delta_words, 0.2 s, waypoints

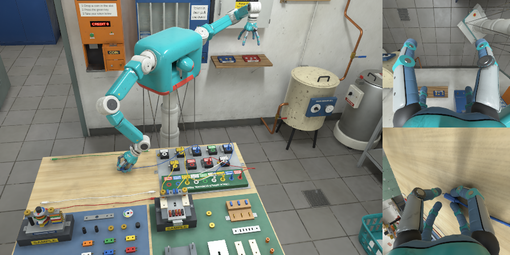R -348 1248 1244, -63 76 -16, 69 45 -56, 28, tips 0 -21 123, 20 0 122, 0 20 122, -22 0 123. L 414 734 1946, 0 100 0, -59 0 -81, 126, tips 0 73 123, 73 0 123, 0 -73 123, -73 0 123. Base. Camera 1267, 3 60 80, 100 -4 0

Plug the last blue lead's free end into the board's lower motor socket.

R left 1 down 3 tipaway 0 open 3t500500500i502500502m500503502r500500500 L near 1 B500500501
